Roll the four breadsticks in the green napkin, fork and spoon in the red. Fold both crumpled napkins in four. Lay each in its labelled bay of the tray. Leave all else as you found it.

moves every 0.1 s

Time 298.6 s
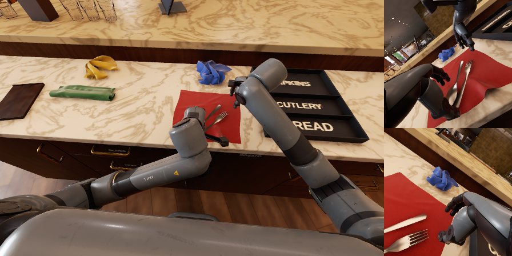C555 R544611365490600501506500600050t517514623i527580625m506580625r484580621e591602270 L507616330506598520494520402069t517496623i527410625m506410625r484410621e425613269 E505556

R501501501500500501500 L505502499
R500500500
R500500499500500500500
hold
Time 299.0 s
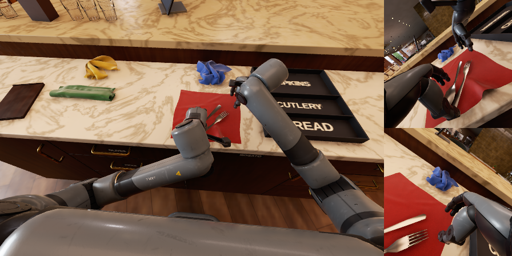C555 R544612365490599501506500600050t517514623i527580625m506580625r484580621e591602270 L507616330506598520494520402069t517496623i528410625m506410625r484410621e426613269 E505556

R500500500
hold
L500501500
L500503500
L500505500
L500507500
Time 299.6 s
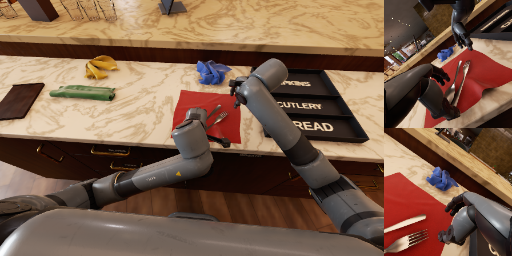C555 R544612365490599501506500600050t517514623i527580625m506580625r484580621e591602270 L507617330506598520494520402069t517496623i527410625m506410625r484410621e426613268 E505556

L500506500
L500504500
L499502501
L498501503
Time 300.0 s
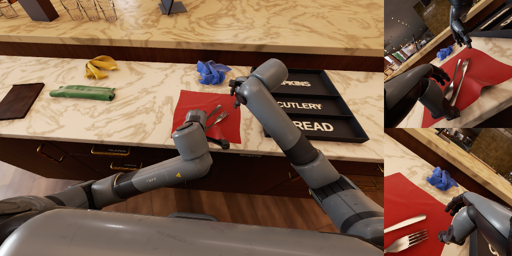C555 R544612365490599501506500600050t517514623i527580625m506580625r484580621e591602270 L507619330506598520494520402069t517496623i527410625m506410625r484410621e425613267 E505556

L497500506
L496499508
L495499509
L495500509
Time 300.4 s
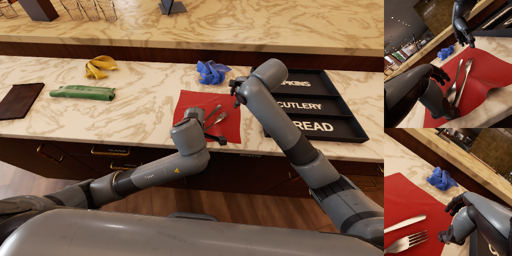C555 R544612365490599501506500600050t517514623i527580625m506580625r484580621e591602270 L506619333506598520494520402069t517496623i527410625m506410625r484410621e424613268 E505556

L495500509
L495500510
L496500509
L497500508
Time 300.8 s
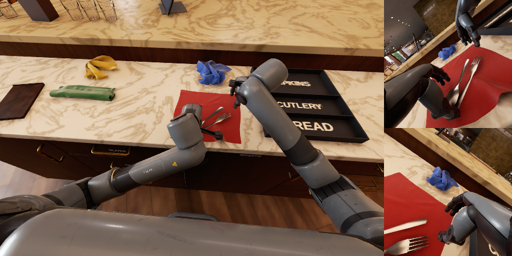C555 R544612365490599501506500600050t517514623i527580625m506580625r484580621e591602270 L504619337506598519494520402069t517496623i527410625m506410625r484410621e423612269 E505556

L497499508
L497500508
L498500508
L498500508e497497505
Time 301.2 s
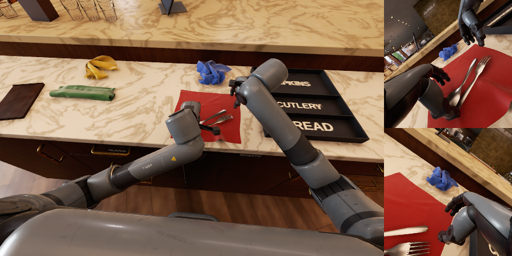C555 R544612365490599501506500600050t517514623i527580625m506580625r484580621e591602270 L502619340506598519494520402069t517496623i527410625m506410625r484410621e423611270 E505556

L498500508
L497500508
L498500508t500501500
L498500508
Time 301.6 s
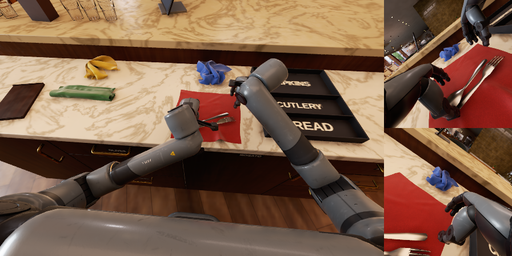C555 R544612365490599501506500600050t517514623i527580625m506580625r484580621e591602270 L501619344506598519494520402070t517496623i527410625m506410625r484410621e422610272 E505556

L499500508
L499500508
L499499509
L499500509t500499501
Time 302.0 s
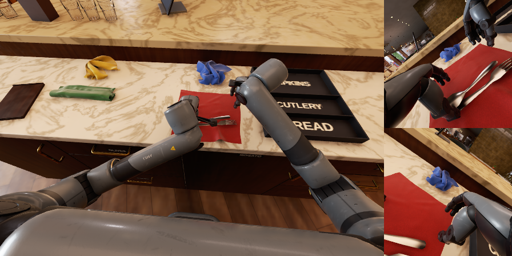C555 R544612365490599501506500600050t517514623i527580625m506580625r484580621e591602270 L501619348506598519494520402071t517497623i527410625m506410625r484410621e423610273 E505556

L500500508
L500500507t500499500
L500500506
L500500505
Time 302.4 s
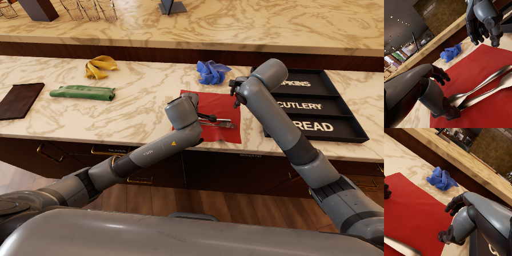C555 R544612365490599501506500600050t517514623i527580625m506580625r484580621e591602270 L501619351506598519494520402070t517496624i527410625m506410625r484410621e423609275 E505556

hold
hold
hold
R500500499 Lt500499500m500501500
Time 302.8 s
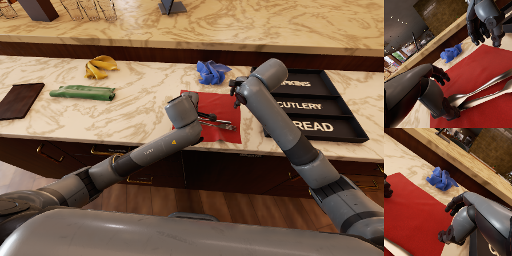C555 R544612365490599501506500600050t517514623i527580625m506580625r484580621e591602270 L501619352506598519494520402070t517496624i527410625m506410625r484410621e423609275 E505556

R501500496501500499500 L499497499t500494500i499506500m500506500r501506500
R503500492502500499500 L499494498t500488500i499511500m500512500r501512500
R505500486503500499500 L499492496t500488500i499512500m500512500r501512500
R506499482505500498500 L497491494t500489500i499511500m500511500r501510500
